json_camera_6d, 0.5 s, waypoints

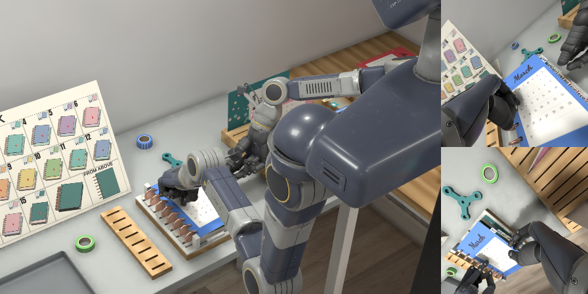R 20 62 1784, -69 69 -21, 31 54 78, 4, tips 14 39 124, 24 57 125, 7 58 125, -10 43 56, -22 42 51. L -92 134 1739, -3 78 63, 59 52 -62, 0, tips 21 -44 80, 17 -46 124, 6 -44 75, -10 -40 66, -22 -38 60. Base. Camera 2049, 3 -78 -62
{"right": {"position": [0.020, 0.062, 1.784], "rotation": [-0.654, -0.478, 0.586, 0.307, 0.540, 0.784], "gripper": 0.004, "thumb": [0.014, 0.039, 0.124], "index": [0.024, 0.057, 0.125], "middle": [0.007, 0.058, 0.125], "ring": [-0.010, 0.043, 0.056], "little": [-0.022, 0.042, 0.051]}, "left": {"position": [-0.092, 0.134, 1.739], "rotation": [0.808, -0.348, 0.475, 0.588, 0.521, -0.619], "gripper": 0.000, "thumb": [0.021, -0.044, 0.080], "index": [0.017, -0.046, 0.124], "middle": [0.006, -0.044, 0.075], "ring": [-0.010, -0.040, 0.066], "little": [-0.022, -0.038, 0.060]}, "base": [0.000, 0.000, 0.000]}

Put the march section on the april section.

{"right": {"position": [0.058, -0.013, 1.752], "rotation": [-0.918, -0.296, 0.262, 0.222, 0.164, 0.961], "gripper": 0.004, "thumb": [0.014, 0.038, 0.124], "index": [0.024, 0.057, 0.126], "middle": [0.007, 0.057, 0.125], "ring": [-0.010, 0.041, 0.066], "little": [-0.021, 0.040, 0.057]}, "left": {"position": [-0.092, 0.124, 1.728], "rotation": [0.809, -0.347, 0.474, 0.587, 0.515, -0.624], "gripper": 0.000, "thumb": [0.021, -0.044, 0.080], "index": [0.017, -0.049, 0.125], "middle": [0.006, -0.044, 0.075], "ring": [-0.010, -0.041, 0.066], "little": [-0.022, -0.039, 0.060]}, "base": [0.000, 0.000, 0.000]}
